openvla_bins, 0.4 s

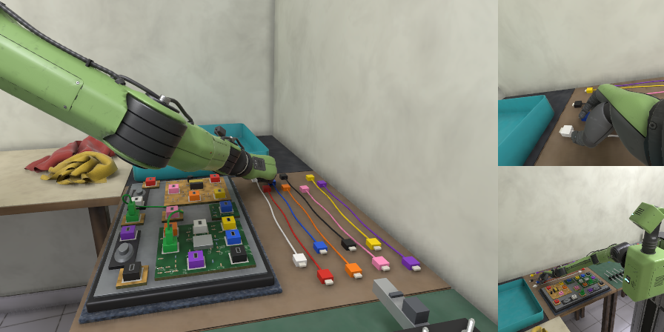R 26 25 940, -8 37 93, 99 -9 12, 16, tips 15 25 124, 15 69 125, 7 44 74, -10 40 66. Base. Camera 359, -1 -95 -32

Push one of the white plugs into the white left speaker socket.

124 136 149 126 131 125 42 128 128 128 128 128 128 128 128 128 128 128 128 128 128 128
